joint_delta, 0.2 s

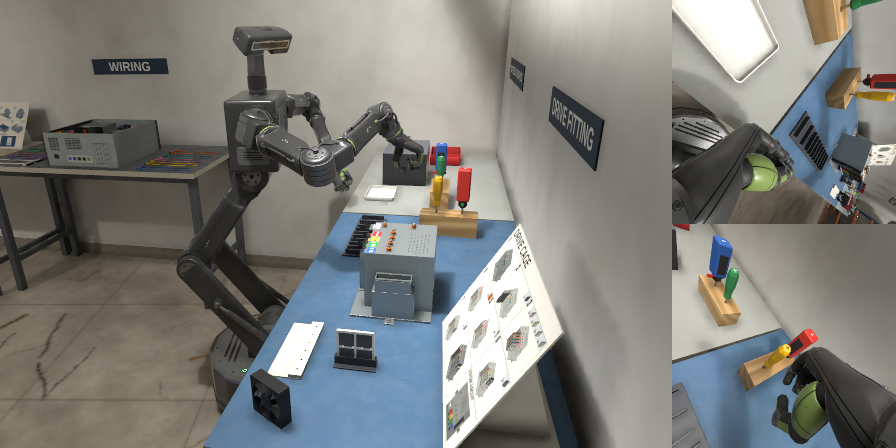R joints 72 48 -59 108 61 -80 37, 525 -179 222, 0 1 -100, 95 30 0, 6, tips 17 32 106, 18 62 108, 6 43 74, -10 40 66, -22 39 59. L joints 76 74 -123 131 -138 -2 -28, 307 96 111, -1 -100 4, -53 4 85, 0, tips 15 -44 124, 21 -54 126, 4 -51 125, -13 -51 121, -28 -53 109. Torso joints 421. Base. Camera 372 -1775 676, -5 93 -37, 100 4 -3

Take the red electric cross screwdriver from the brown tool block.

R500500500500500500500504t501494508i499508508m500499507r500500503l501500501 Lt500496499i500503499m500501500r500500500l500500500 B500500500
